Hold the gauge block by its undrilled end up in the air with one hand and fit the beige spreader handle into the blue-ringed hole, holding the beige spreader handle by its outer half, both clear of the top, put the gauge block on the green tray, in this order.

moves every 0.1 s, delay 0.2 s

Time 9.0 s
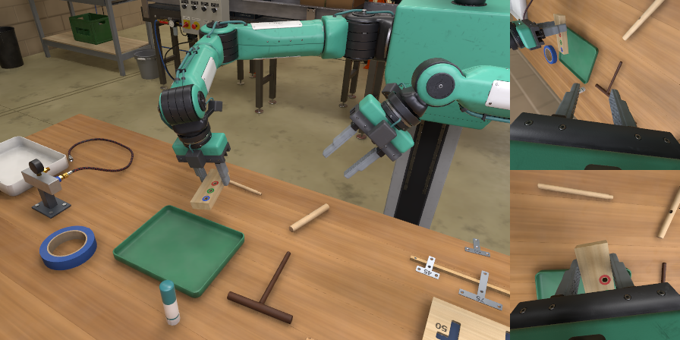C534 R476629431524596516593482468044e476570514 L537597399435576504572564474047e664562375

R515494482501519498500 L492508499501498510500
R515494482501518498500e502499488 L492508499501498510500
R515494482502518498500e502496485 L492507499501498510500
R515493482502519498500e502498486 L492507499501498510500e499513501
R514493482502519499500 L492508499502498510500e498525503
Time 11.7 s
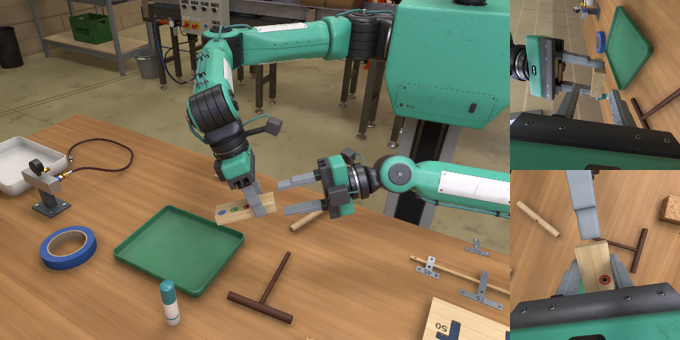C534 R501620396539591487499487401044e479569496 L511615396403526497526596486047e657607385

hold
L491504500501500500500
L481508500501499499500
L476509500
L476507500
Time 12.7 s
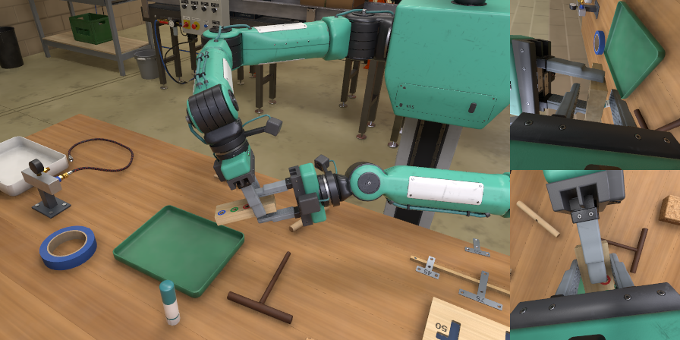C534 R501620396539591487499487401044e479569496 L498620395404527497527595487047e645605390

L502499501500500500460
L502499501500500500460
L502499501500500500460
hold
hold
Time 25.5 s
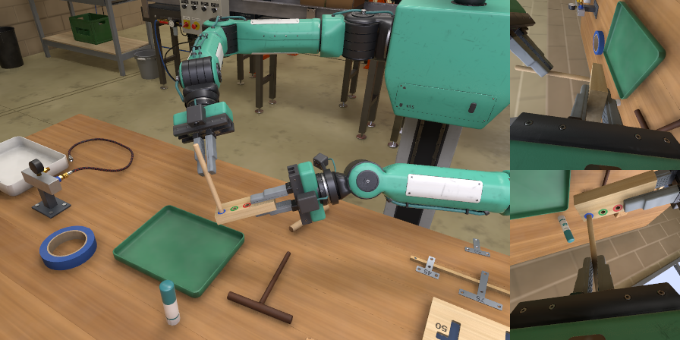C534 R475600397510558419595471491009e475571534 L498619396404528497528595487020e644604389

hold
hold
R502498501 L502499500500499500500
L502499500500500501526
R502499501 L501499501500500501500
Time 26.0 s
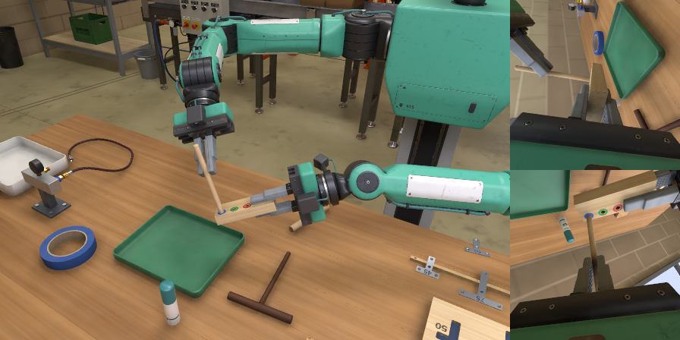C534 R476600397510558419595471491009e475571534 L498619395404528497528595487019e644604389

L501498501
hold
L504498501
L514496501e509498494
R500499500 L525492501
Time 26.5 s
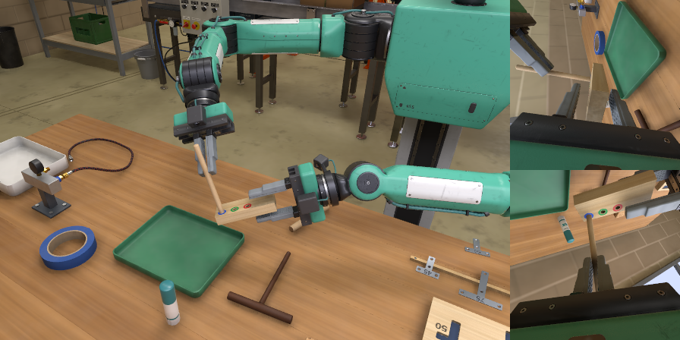C534 R476600397510558419595471491009e475571534 L498619395404527497527595487045e644605390

R493500500500500501500 L536489500
R484503501501500502500 L540489501
R472508503503501505500 L532490501
R462511506505502509500 L522493502
R454514508507502513500 L511496502
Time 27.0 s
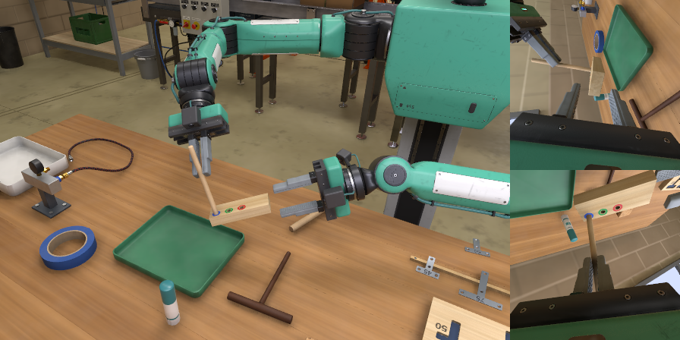C534 R472601397509558419596473491009e475572533 L512615396404527497527595487045e657607385

R453517508507502514500e499499490 L504498501
R462522507506502512500
R474526505505502509500
R488525503
R497517501
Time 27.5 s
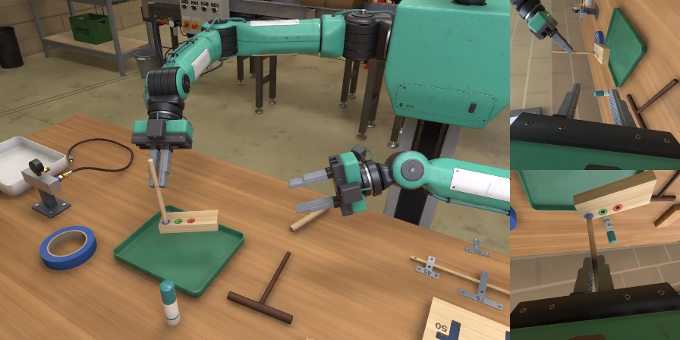C534 R449611400494567426599494487009e475572530 L517614396404527497527595487045e662607383

R501508501
R502501501
hold
hold
hold
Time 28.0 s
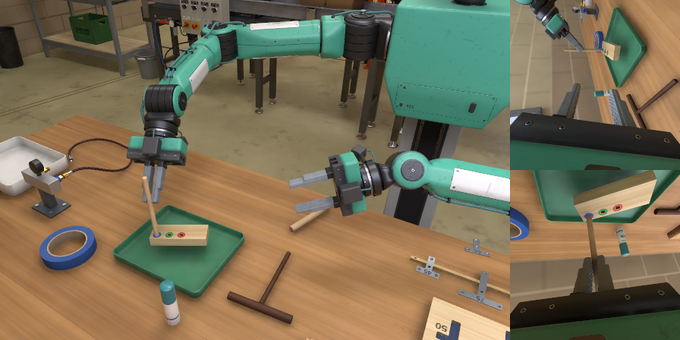C534 R445619400490569428599499486009e475574529 L517614396404527497527595487045e662607383

hold
hold
L502500500
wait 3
R502505500
R502511500
R502513501501500500500
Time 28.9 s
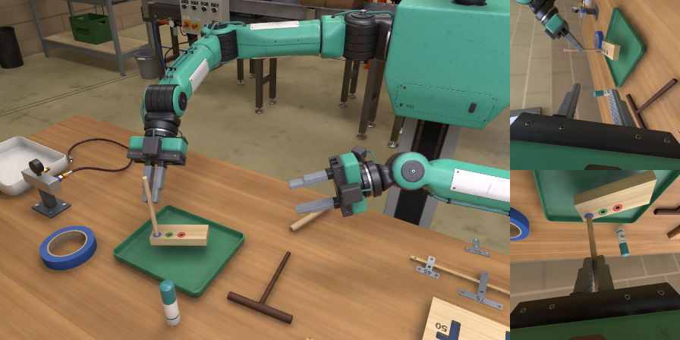C534 R445619400491569428599498486009e475574529 L517614396404527497527595487045e662607383

R502511501
R502508500
R502506500500501500500
hold
R502499501
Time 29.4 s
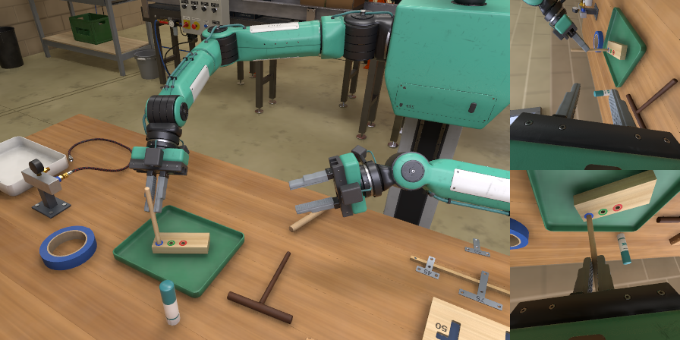C534 R445626400491569429599499486009e475576528 L517614396404527497527595487045e662607383

R502498501
hold
hold
R501500501
R501501501
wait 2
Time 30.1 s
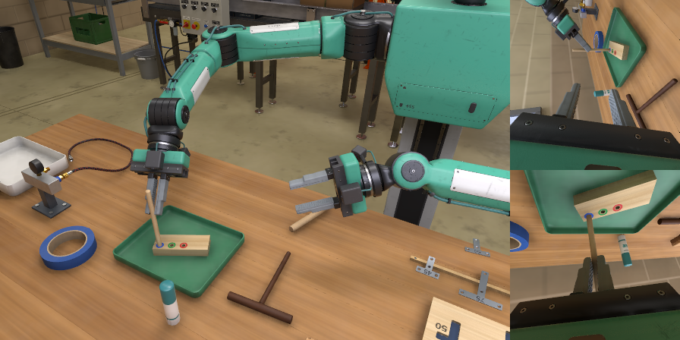C534 R445627400490569429599499485009e475576528 L517614396404527497527595487045e662607383

R502501500501500500531
hold
hold
L501498501
R502496502
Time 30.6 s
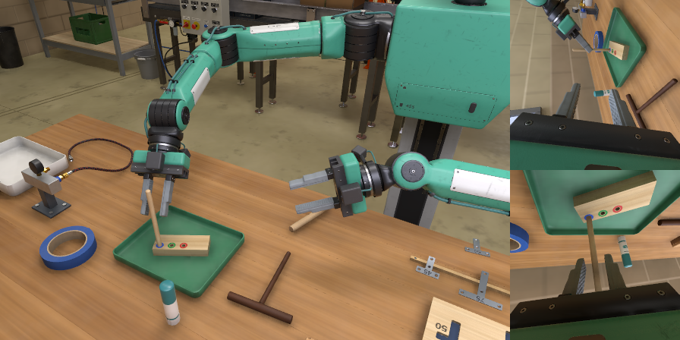C534 R446628400490570429599499485039e475577528 L517614396404527497527595487045e662607383

R502491507
R504485514
R505478523
R507472528499500500500
R507473528
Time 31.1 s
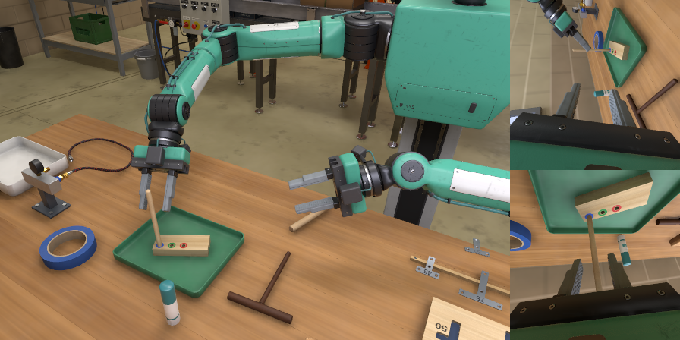C534 R446625403490570429599499485040e475576532 L517614396404527497527595487045e662607383

R506476524
R504482517
R503488511
R503493506
hold
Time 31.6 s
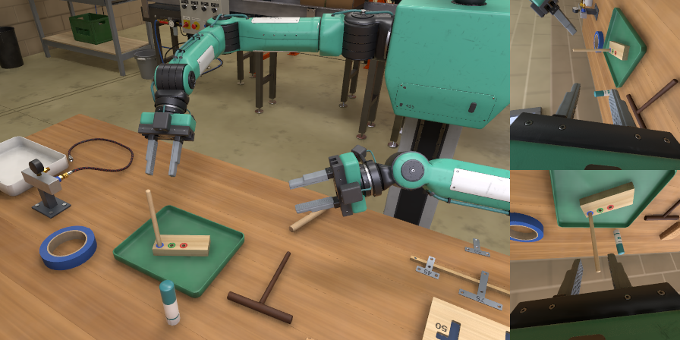C534 R448612416490569428599499484040e477572545 L517614396404527497527595487045e662607383

hold
R501499500500500501500
hold
hold
hold
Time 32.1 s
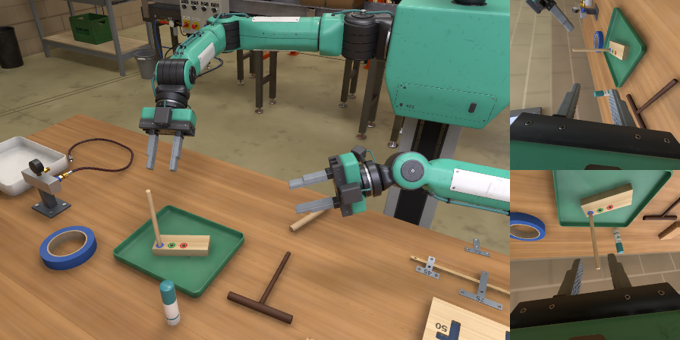C534 R448611417489569429599499485040e477571547 L517614396404527497527595487045e662607383

hold
R501498501
hold
hold
hold
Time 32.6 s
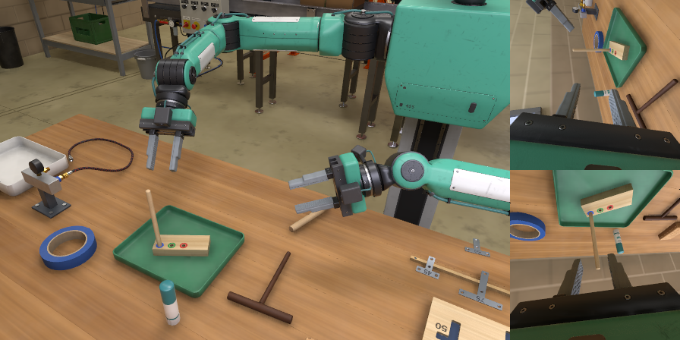C534 R448611417489569429599499485040e477572547 L517614396404527497527595487045e662607383

hold
hold
hold
hold
hold
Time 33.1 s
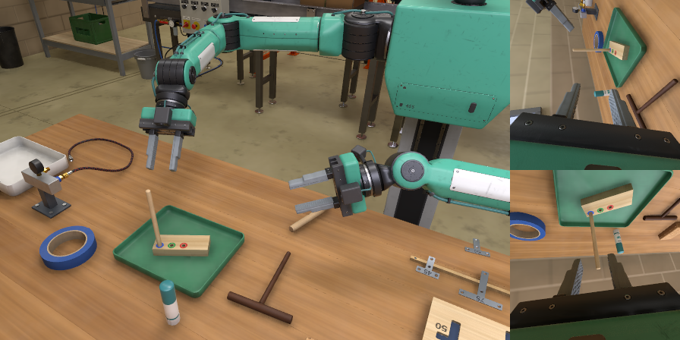C534 R448611417489569429599499485040e477571547 L517614396404527497527595487045e662607383

done
